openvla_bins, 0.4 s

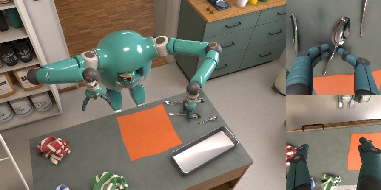R -254 57 1403, 1 66 75, 95 -24 20, 126, tips 0 -75 146, 12 74 147, -12 74 147. L 269 118 1518, 1 65 76, 11 75 -65, 21, tips 0 19 144, 12 -19 146, -12 -19 146. Base. Camera 2101, -1 -66 -76

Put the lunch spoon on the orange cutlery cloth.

128 128 128 128 128 128 255 128 128 128 128 128 128 128 128 128 115 113 118 128 134 135 63 128 129 128 128 128 128 128 128 128 128 128 128
